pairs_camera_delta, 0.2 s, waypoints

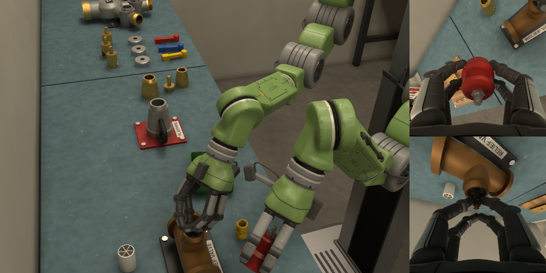R -30 177 957, -39 91 16, 74 41 -53, 8, tips 18 -13 146, 18 11 146, -18 7 146, -18 -3 146. L 92 202 802, -42 87 25, 31 -13 94, 39, tips 19 27 146, 18 -27 146, -18 -27 146, -18 27 146. Base. Camera 869, 1 -80 -61

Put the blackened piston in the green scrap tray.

R: position x=+0 y=-2 z=-1 rotation rx=-0.1 ry=-0.4 rz=-0.3 grip=-8 thumb thumb_x=+0 thumb_y=+18 thumb_z=-8 index index_x=+0 index_y=-25 index_z=-13 middle middle_x=+0 middle_y=-24 middle_z=-14 ring ring_x=+0 ring_y=+24 ring_z=-15 | L: position x=+1 y=-1 z=+0 rotation rx=+0.2 ry=+0.4 rz=+0.2 grip=-15 thumb thumb_x=-2 thumb_y=-25 thumb_z=-10 index index_x=+7 index_y=+36 index_z=-16 middle middle_x=+6 middle_y=+36 middle_z=-15 ring ring_x=+6 ring_y=-37 ring_z=-16 | base forward=+0 left=+0 turn_left=+0.0
